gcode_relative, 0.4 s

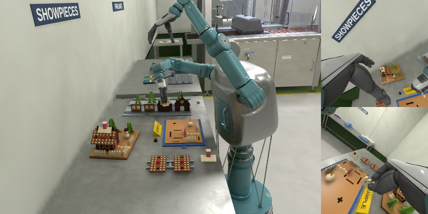R 482 -59 168, -6 29 -96, 25 93 27, 2, tips 15 38 124, 21 54 126, 4 55 125. L 496 10 524, 6 0 -100, -100 0 -6, 96, tips 15 12 123, 21 -106 124, 4 -106 125. Base. Camera 747 1290 711, -16 -91 -39, -98 20 -6

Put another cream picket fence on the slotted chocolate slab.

T1 G91 G1 X-0.6 Y93.7 Z-1.3 A3.3 B0.7 C0.7 S0.3
